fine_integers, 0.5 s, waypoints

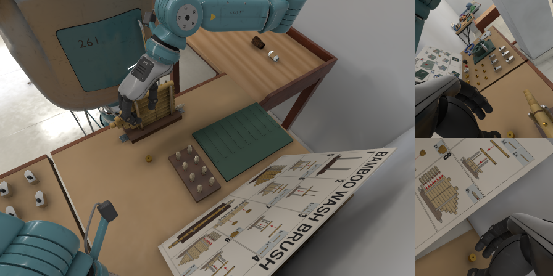R 658 -203 97, -1 0 -100, 95 32 -1, 28, tips 15 26 124, 24 68 126, 6 68 125. L 343 -21 166, -1 1 -100, -22 98 1, 30, tips 15 -24 124, 24 -68 126, 7 -69 125. Base. Camera 678 -138 586, -39 39 -84, 60 79 9
65791,-20305,9736,-18283,-25406,73,2750,1509,2553,12400,2385,6803,12553,597,6803,12515,34341,-2060,16630,3439,-31178,-104,2978,1531,-2398,12443,2381,-6833,12559,652,-6918,12533,0,0,0

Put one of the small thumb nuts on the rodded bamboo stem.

71162,-20252,5357,-22268,-22218,-28,2754,1508,2561,12400,2381,6758,12550,594,6772,12514,36046,-3404,10945,16424,-26785,-37,2787,1530,-2539,12394,2381,-6805,12563,653,-6883,12538,11,51,-4
